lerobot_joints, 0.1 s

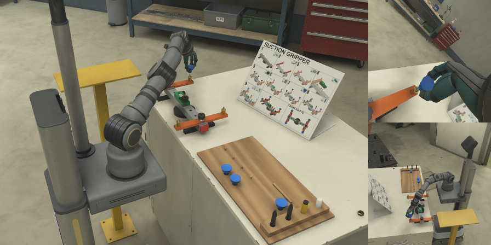R joints -27 61 49 42 -60 56 33, 531 449 1031, 0 0 -100, 86 51 0, 26, tips 12 20 104, 20 58 105, 5 59 105. Torso joints 576. Base. Camera -215 -1050 1885, 35 74 -57, 90 -43 1
{"j1.pos": -27.2, "j2.pos": 61.3, "j3.pos": 48.7, "j4.pos": 42.0, "j5.pos": -60.1, "j6.pos": 55.9, "j7.pos": 33.2, "grip.pos": 32, "thumb_x.pos": 11.8, "thumb_y.pos": 20.0, "thumb_z.pos": 104.2, "index_x.pos": 20.0, "index_y.pos": 58.3, "index_z.pos": 105.0, "middle_x.pos": 5.3, "middle_y.pos": 58.7, "middle_z.pos": 104.7, "t1.pos": 576.1, "forward.pos": 0.0, "left.pos": 0.0, "turn_left.pos": 0.0}

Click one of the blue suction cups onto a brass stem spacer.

{"j1.pos": -27.3, "j2.pos": 62.2, "j3.pos": 48.4, "j4.pos": 42.2, "j5.pos": -60.0, "j6.pos": 55.5, "j7.pos": 33.3, "grip.pos": 14, "thumb_x.pos": 12.6, "thumb_y.pos": 33.0, "thumb_z.pos": 101.2, "index_x.pos": 19.1, "index_y.pos": 51.7, "index_z.pos": 103.4, "middle_x.pos": 5.1, "middle_y.pos": 52.1, "middle_z.pos": 102.8, "t1.pos": 576.1, "forward.pos": 0.0, "left.pos": 0.0, "turn_left.pos": 0.0}
